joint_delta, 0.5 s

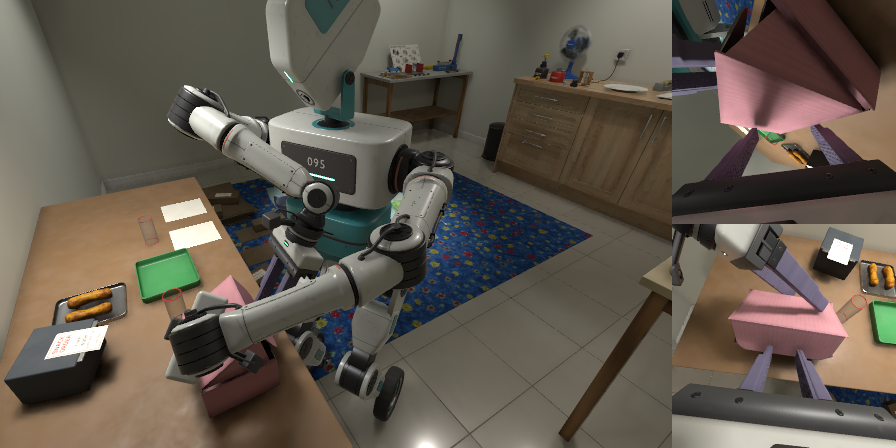R joints 119 -10 -108 98 -87 85 133, 413 43 104, 45 -25 -86, -49 -87 0, 42. L joints 90 12 -99 47 -34 81 -38, 516 -43 98, -37 -66 -65, 78 15 -61, 96. Torso joints 278. Base. Camera 776 416 622, -73 -42 -53, -50 86 1

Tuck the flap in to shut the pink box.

R492517492498493489484503 L500499500500501503503499 B500500500
